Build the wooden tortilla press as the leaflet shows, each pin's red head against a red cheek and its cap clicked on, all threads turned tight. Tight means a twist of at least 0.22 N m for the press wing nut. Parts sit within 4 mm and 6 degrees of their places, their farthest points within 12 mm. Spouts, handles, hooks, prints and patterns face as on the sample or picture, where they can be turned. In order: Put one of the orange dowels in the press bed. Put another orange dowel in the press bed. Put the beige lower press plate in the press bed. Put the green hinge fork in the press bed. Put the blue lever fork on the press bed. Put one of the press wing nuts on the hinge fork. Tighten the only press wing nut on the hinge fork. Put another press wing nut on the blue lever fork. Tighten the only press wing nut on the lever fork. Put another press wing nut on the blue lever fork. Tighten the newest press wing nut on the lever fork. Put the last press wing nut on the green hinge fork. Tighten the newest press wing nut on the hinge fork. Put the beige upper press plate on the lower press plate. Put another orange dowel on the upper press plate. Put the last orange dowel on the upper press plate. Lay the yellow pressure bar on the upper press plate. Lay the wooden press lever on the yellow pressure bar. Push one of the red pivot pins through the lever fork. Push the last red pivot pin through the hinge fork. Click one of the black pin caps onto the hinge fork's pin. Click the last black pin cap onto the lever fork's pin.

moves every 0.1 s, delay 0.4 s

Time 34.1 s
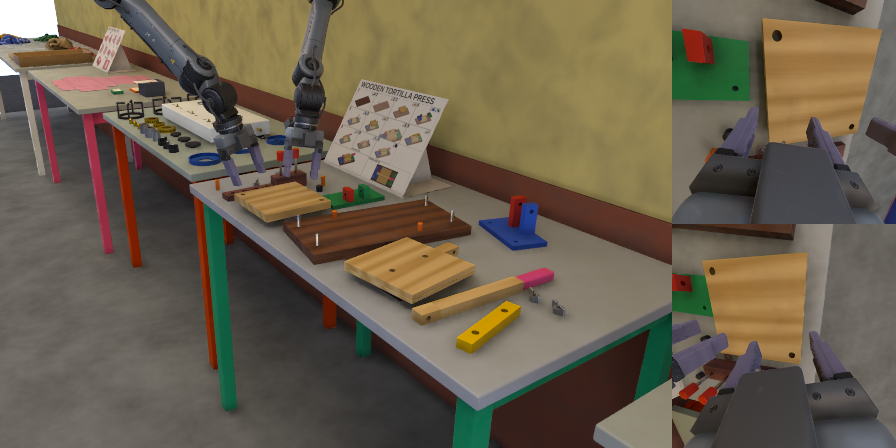C522 R443624628529596500431521431070e365505641 L474629648488596474410479463070e491510724

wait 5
R501499500
hold
R500500500
hold
R500505500 L499505499
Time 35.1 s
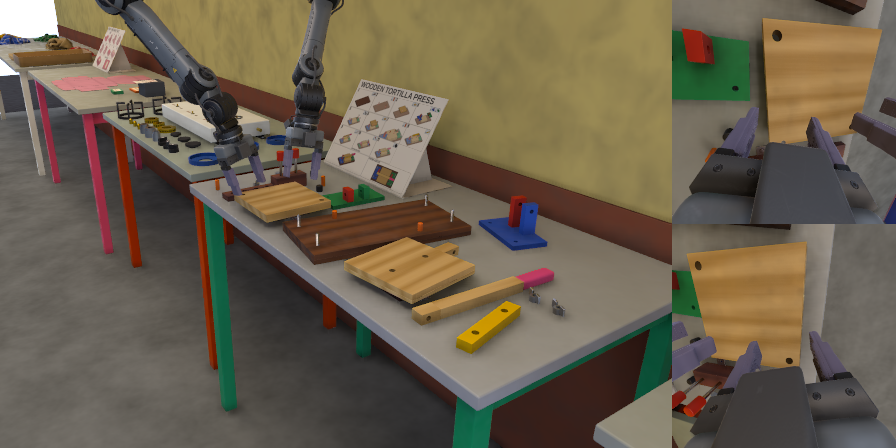C522 R443629628529596500431521431070e369508640 L474629649488596474410479463070e491510724

R501514501 L498514499
R502518502 L497518498
R503518503 L496518498
R504513503 L495513497
R506506504501500499500 L495506496499500501500
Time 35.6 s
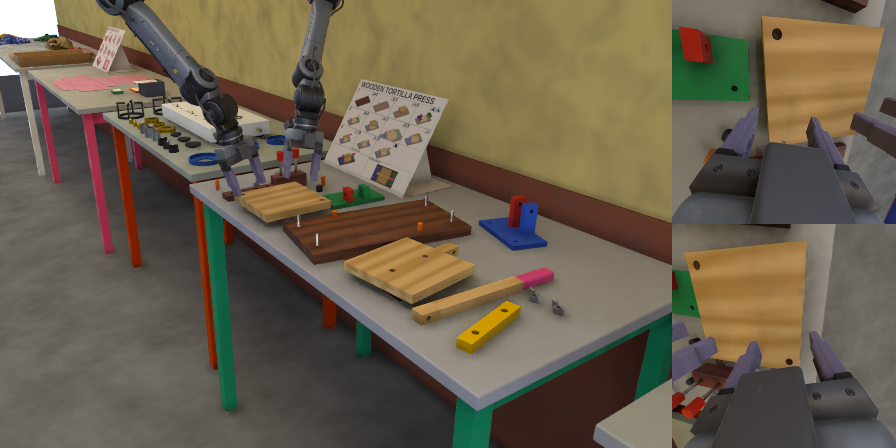C522 R443631628529596500431521431070e369509640 L474631648488596474410479463070e491510723

R506502505 L493502495
R507500505501500499500 L492500495499500502500
R508499506 L491499495
R507499505501499498500
R507499505
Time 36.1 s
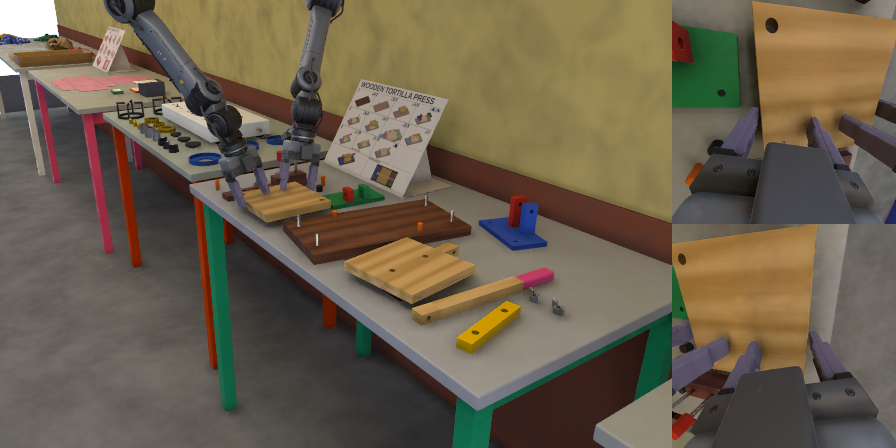C522 R445638629530595501431522431070e375513639 L472638647488595473410478463071e491514717

hold
hold
R507488505 L492487496
R507475505 L492475496
R507465506 L492465496
R508460505 L493459494
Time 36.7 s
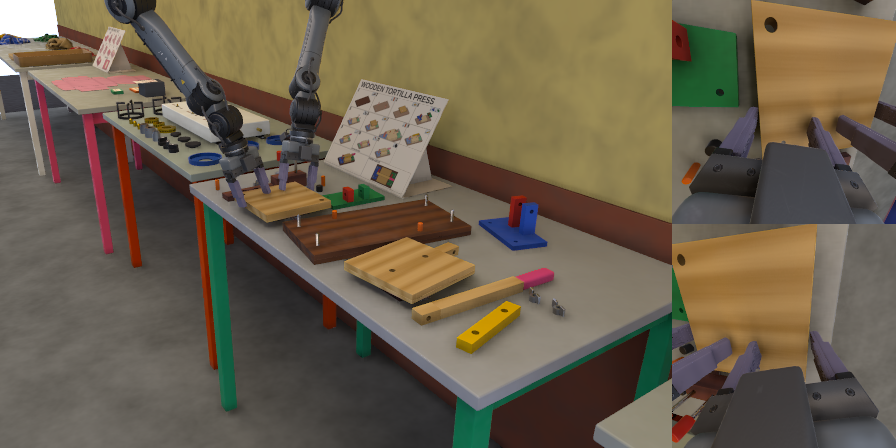C522 R445638630529596500430522432072e375513640 L471638647489596473410478462072e490515716

R510458503 L496458493
R514460501 L500460490498503502500
R524467496502500497500 L510467484498504502500
R533476490502500497500 L519475479498504502500e506500503
R538486486501500497500 L525485475498504502500
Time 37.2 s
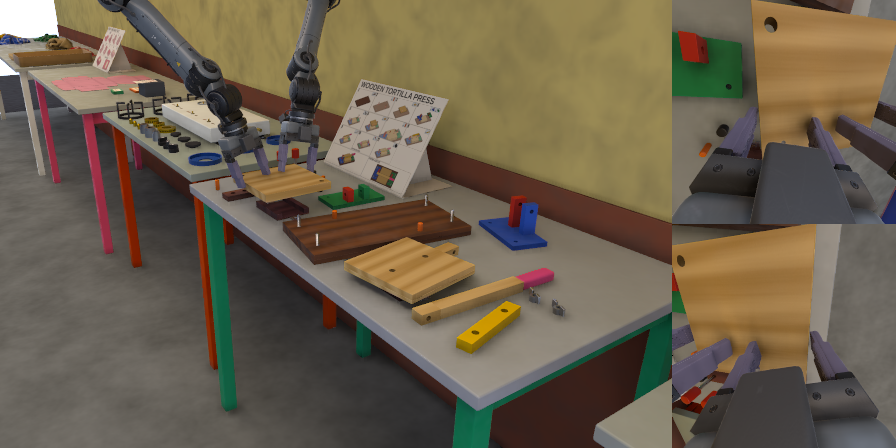C522 R446622630529596500430522432072e368507642 L472622647488596474410479461072e489508724

R539493485501501498500 L526493473498505502500
R541496485501501498500 L528497473498505502500
R542497485501500497500 L528497474498505502500
R541497485501500497500 L527497474498505502500
R540497485501501497500 L527498473498505502500
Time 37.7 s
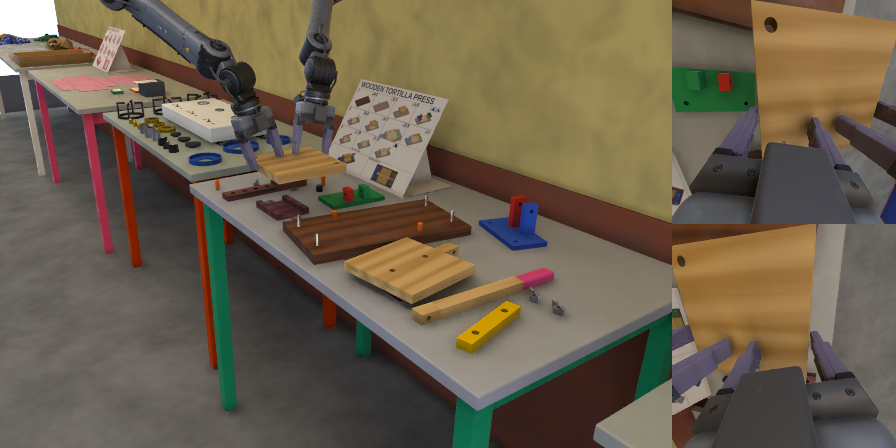C522 R457610623529596500427522435072e368506644 L484610639487596474409478464073e491506728

R541497485500501497500 L527498473498505502500
R541497485500500497500 L527497474498505502500
R541497484501500498500 L527497474499505502500
R541497484501500498500 L527498474499505502500
R542498484500500497500 L527499474498505502500
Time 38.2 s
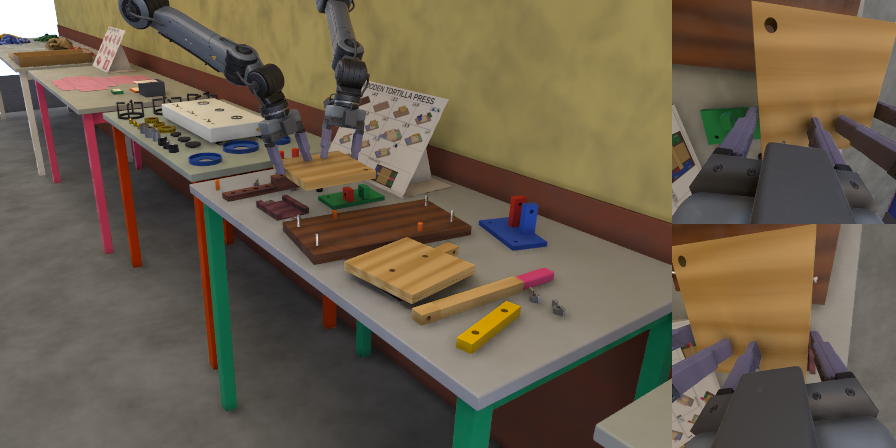C522 R475610612529596499424522439072e382516642 L503610626486596475407478469073e497515721

R541500485500501497500 L526501475498505502500
R539506485 L525508476498505502500
R537514487501500497500 L522516477499505502500
R530523491 L515525482
R523528496500499497500 L508531487
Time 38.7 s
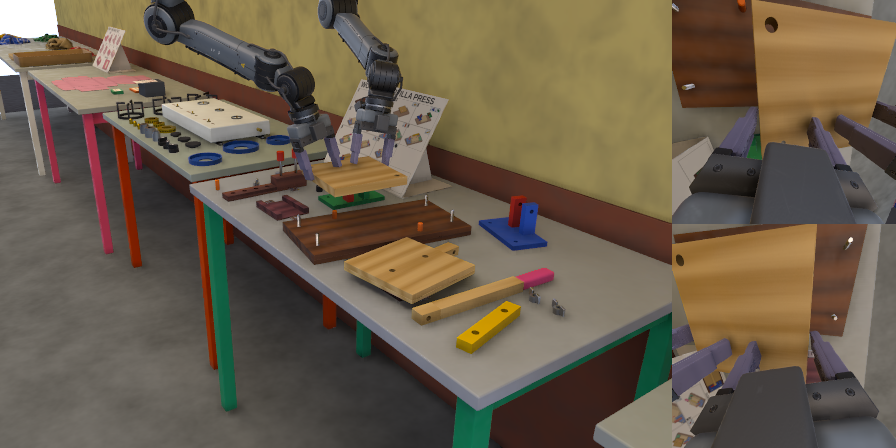C522 R494611601529596497421522443072e399525636 L522610614484596476406478474073e500523706

R515527500 L499529493498503502500
R510520502 L495522495
R508509503 L493512496
R508501503
hold
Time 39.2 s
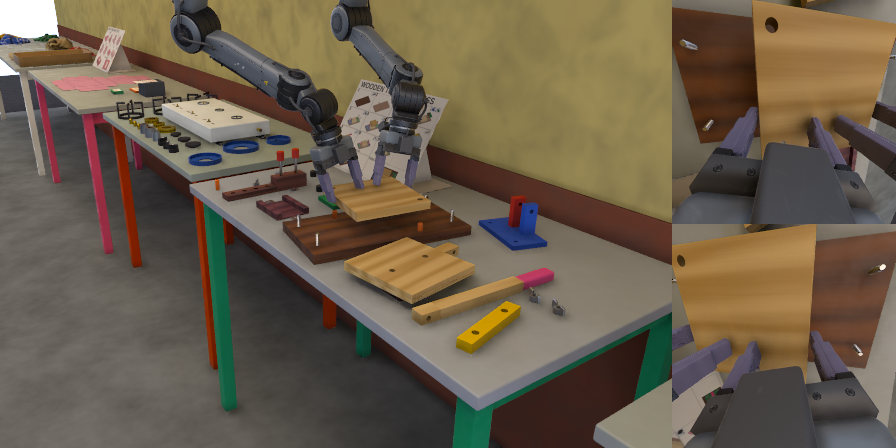C522 R506624594529596497419523446072e415529630 L534623607483596477405478476073e509530692

L492499497
R509497503 L492500497
R510499502500497498500 L493502497499502501500
R510502502 L493504497
R510502502 L493504497498501502500
R509502503 L492503497
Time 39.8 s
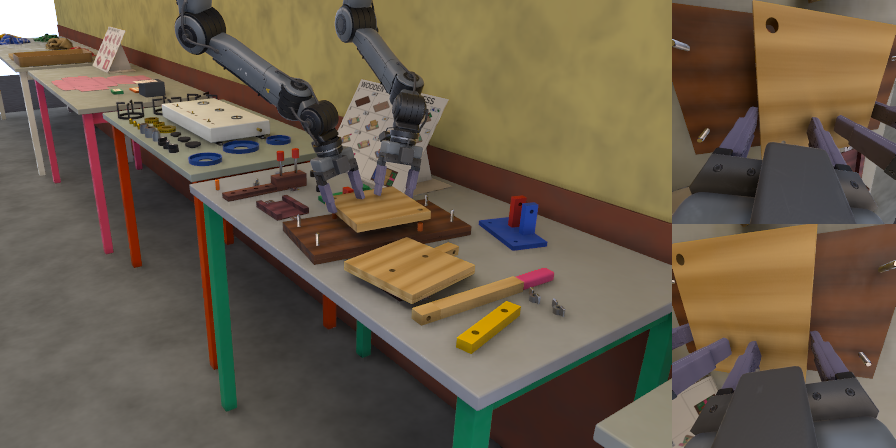C522 R506628594529596497419523446072e419530628 L534628606483596476405478477073e512531690

R508501503 L492503497
R508501503 L492504496499503502500
R508502503 L492504496
R509502503 L493503496
L492502497
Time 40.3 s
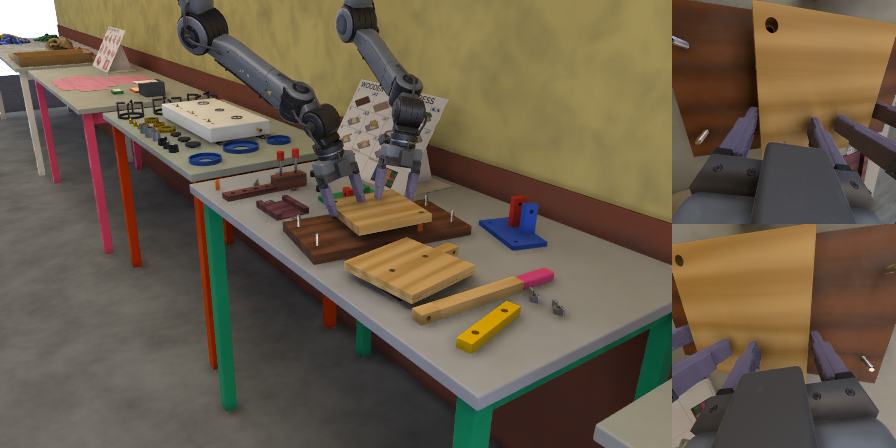C522 R506631594529596497419522445072e420530627 L535630607484596476406478476073e513531689

hold
L492499497
hold
hold
R509500503 L492501497
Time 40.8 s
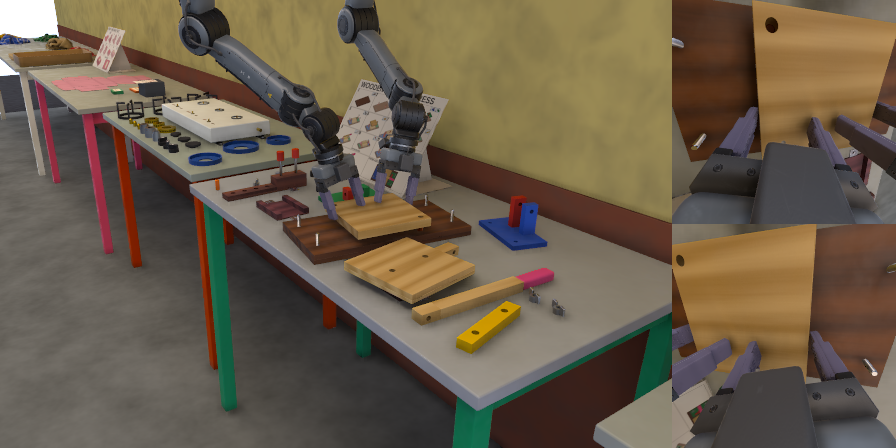C522 R506633594529596497419522445072e421530626 L535632606484596476405478476072e514531688

R509503503 L492504497
R509504503 L492505497
R509503504 L492505497
R509503504 L492504497
R508503503 L493504497
R506501502500497498500 L495503498499502501500
R503499501499498499500 L498500499
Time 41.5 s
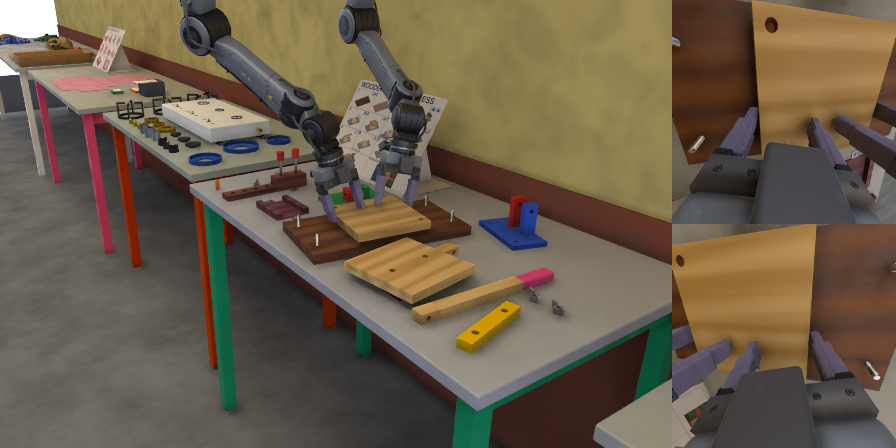C522 R506635594529596497419522445072e422530625 L535634606484596476405478476072e515531687

R500499500 L501499500499501500500
R498499498 L503499501
R498499498500499500500 L503500501500501500500
R498500499 L503500501
hold
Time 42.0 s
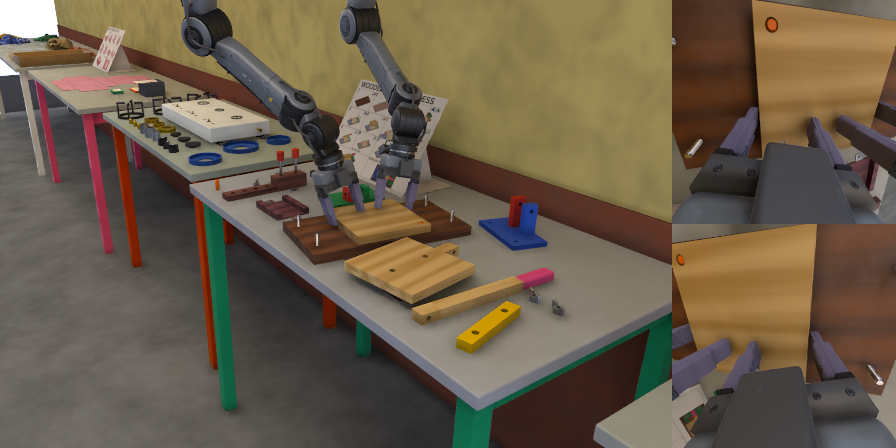C522 R506636594529596496420522445072e423530625 L535636606484596476405479477071e515531687

hold
hold
hold
R499491500 L501488501
R498480500 L501476502500500500518e488498511
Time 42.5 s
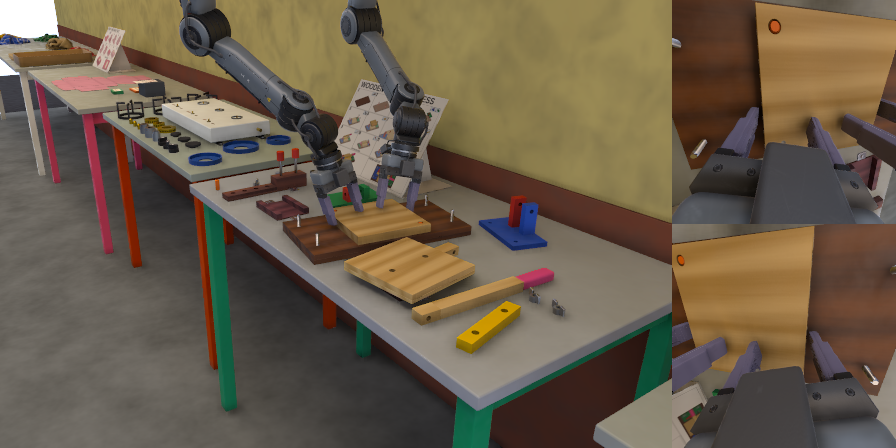C522 R505636593529596496420522444070e422530625 L536636607484596476405479478070e516531687

R499471500 L495473511502498499500
R500465499 L487475520504496498500
R501462501 L479485532506494497500
R501464501 L475497542508492496500
R501471501 L472503547509491495500
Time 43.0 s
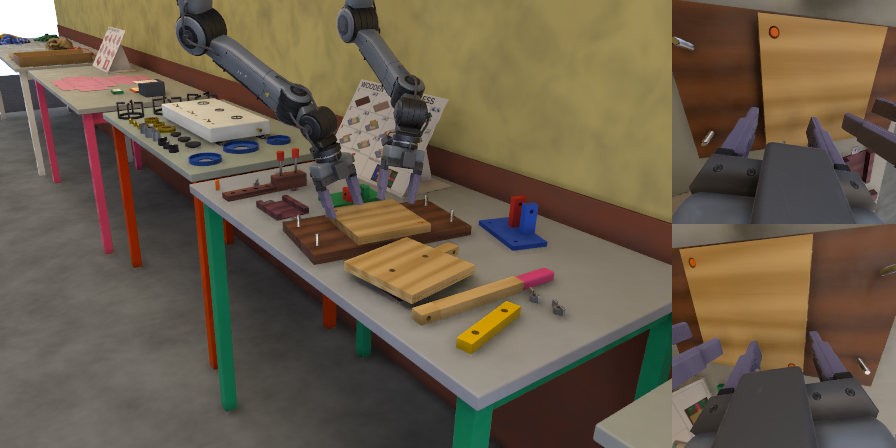C522 R505630593529596496420522444070e419530626 L536629608485596476405479477070e514531690

R501480500 L472504547510491495500
R501490500 L472503546510492496500
R500497499 L474503542509493497500
R500500500 L481507531506495498500
L489511518504497498500
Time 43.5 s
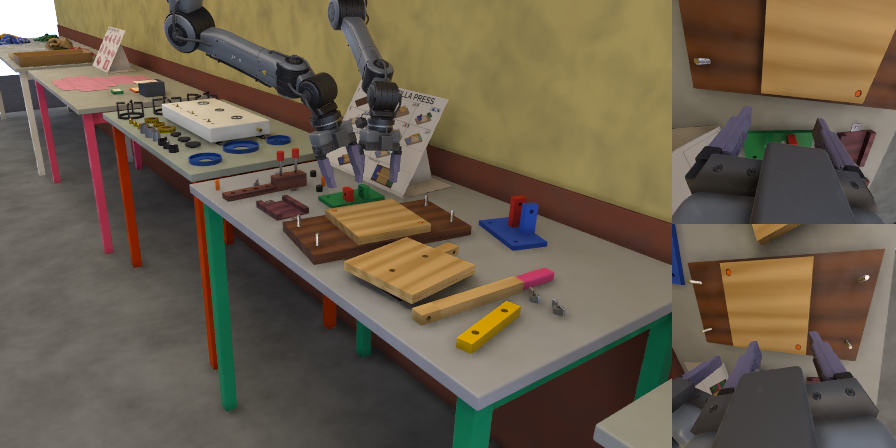C522 R505611594529596496420522444070e412529630 L523624629495599488408490462088e506524708

L495507507
hold
hold
hold
L500509500
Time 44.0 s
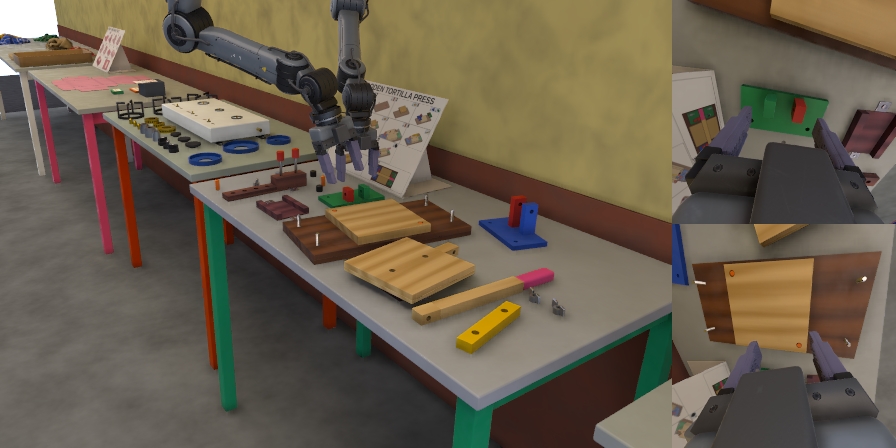C522 R505610593529596496420522444070e411529630 L513628646500600501412500452088e507519718

L500518500
L500521499
L500520500499500501500
L500518500
L500515501500500500500
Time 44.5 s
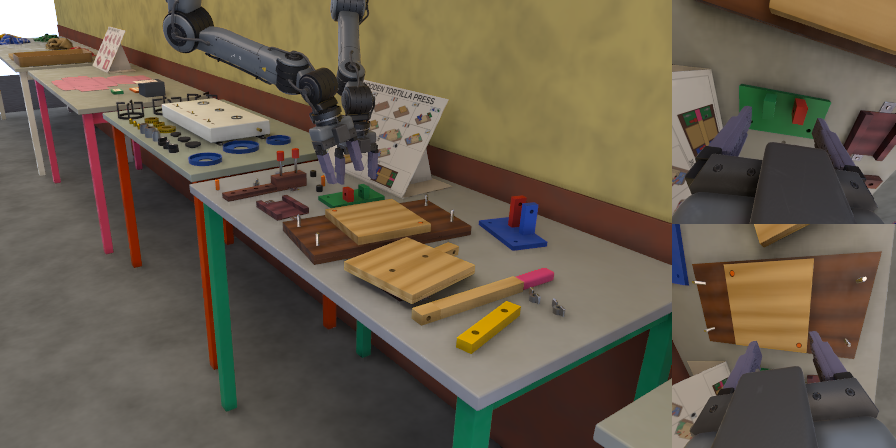C522 R505610593529596496420522444070e411529630 L513631646500600501412500452088e507520717

L500509500
hold
hold
L500500500500500500460
L500500500500500500460
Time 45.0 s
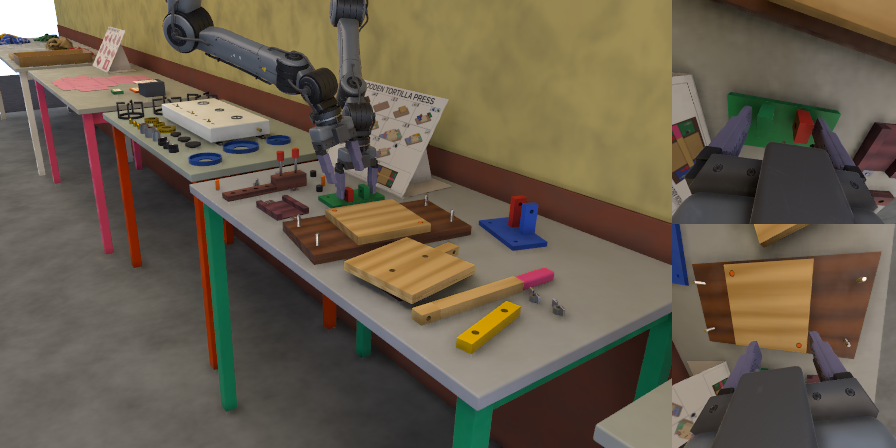C522 R505610593529596496420522444070e411529630 L513641646500600500412500452088e507523711

L500500500500500500460
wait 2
L500499500500500500460
L500501500500500500490
L500501499500500500490
L500501500500500500490
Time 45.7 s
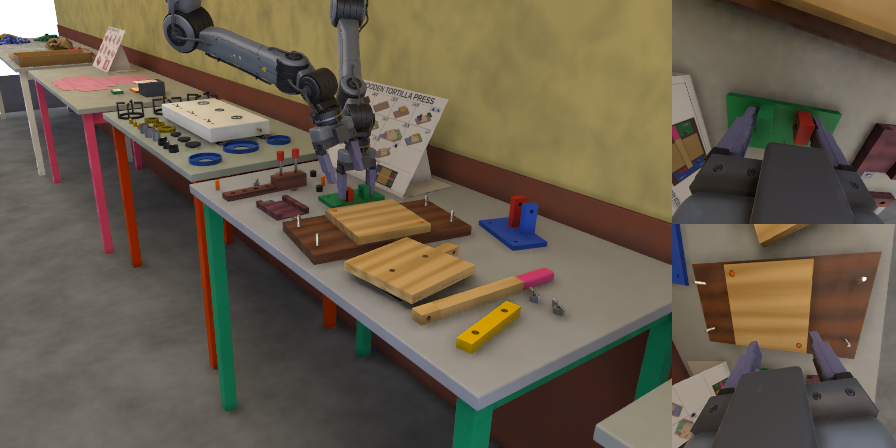C522 R505610593529596496420522444070e411529630 L513641646500600500412500452071e507523711

hold
L500501500
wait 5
L500489500
L500475499
L503465498500503500500
L506460494500507500500
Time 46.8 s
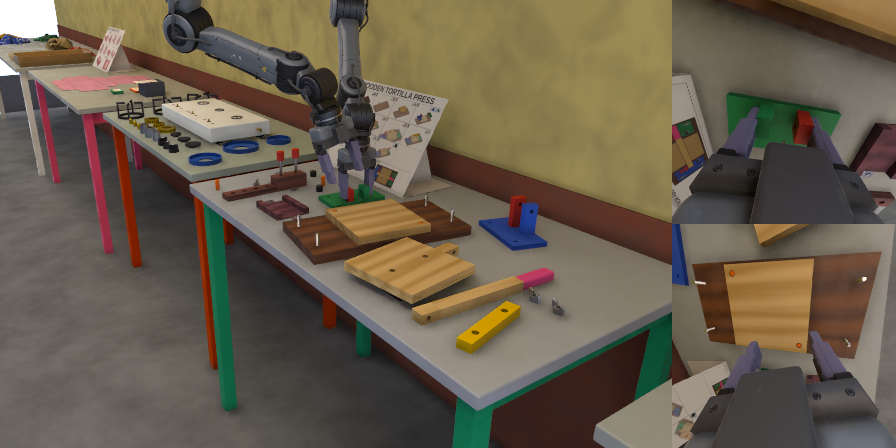C522 R505610593529596496420522444070e411529630 L513641646500600500412500452068e507523711

L510468490500512500500
L513479487500515500500
L515488484500517500500
L515494484500518500500
L516498485500518500500
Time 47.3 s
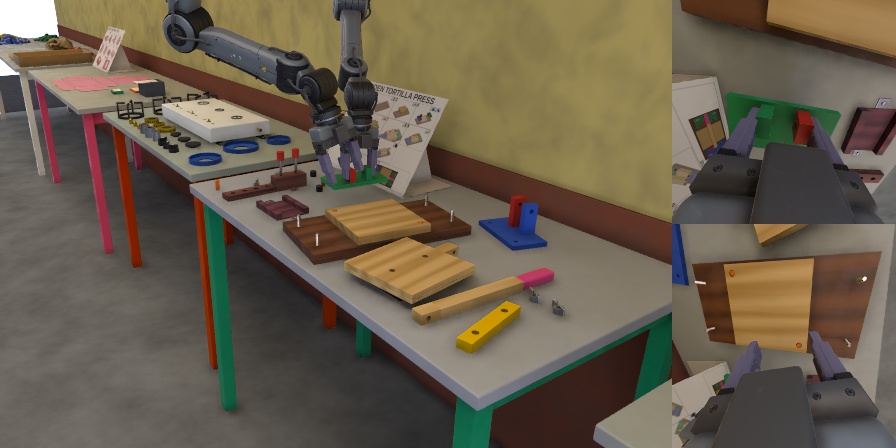C522 R505610593529596496420522444070e411529630 L515625644500600500409500459068e509519718

L516500486501518500500
L515500485501518500500
L515499484500517500500
L515499485500517500500
L515500485500518501500
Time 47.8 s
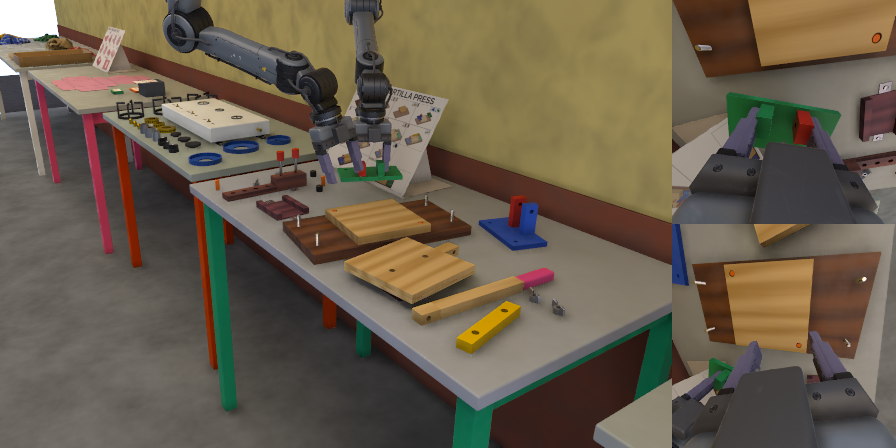C522 R505610593529596496420522444070e411529630 L523620636500600500400500492068e517522716

L515500484500518501500
L515499484500517500500
L515499485500518499500
L516500485500518500500
L516500485500518500500
